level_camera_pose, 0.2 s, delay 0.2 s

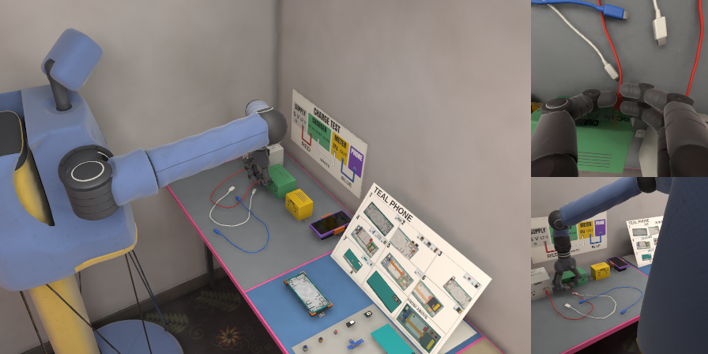R -32 1414 1778, -4 100 -1, -59 -1 81, 4, tips 0 -15 158, 15 10 160, -15 12 160. Camera 1447, 0 62 79, 100 0 0
R492853694496600499441499581004t500500500i500500500m500500500

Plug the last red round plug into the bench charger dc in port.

R494853696496600499441499581000t500519488i500485491m500484491
